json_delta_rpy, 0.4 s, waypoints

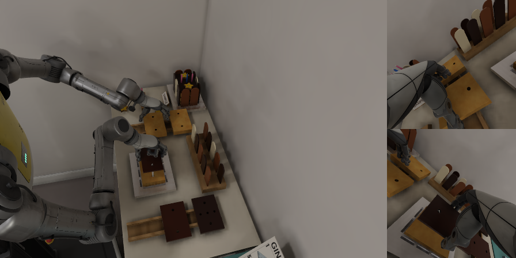R 517 37 131, 1 -9 -100, 98 -19 3, 81, tips 11 2 134, 27 99 136, 8 99 136, -11 46 62. L 620 268 84, 0 0 -100, -98 21 0, 104, tips 8 15 131, 25 -117 132, 7 -118 133, -11 -118 129. Base. Camera 314 -623 1105, 34 56 -75, 90 -44 8

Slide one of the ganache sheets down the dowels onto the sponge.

{"right": {"position": {"x": 0.1, "y": 0.2, "z": -0.1}, "grip": 0.83, "thumb": {"thumb_x": -0.2, "thumb_y": -2.9, "thumb_z": -0.1}, "index": {"index_x": 0.1, "index_y": 2.9, "index_z": 0.0}, "middle": {"middle_x": 0.0, "middle_y": 2.9, "middle_z": 0.0}, "ring": {"ring_x": 0.0, "ring_y": 0.0, "ring_z": -0.1}}, "left": {"position": {"x": -0.1, "y": 0.0, "z": 0.1}, "rotation": {"roll": 0.8, "pitch": -0.2, "yaw": -0.4}, "thumb": {"thumb_x": -0.1, "thumb_y": 0.1, "thumb_z": 0.0}, "middle": {"middle_x": 0.0, "middle_y": 0.2, "middle_z": 0.0}}, "base": {"forward": 0.2, "left": 0.2, "turn_left": 0.0}}
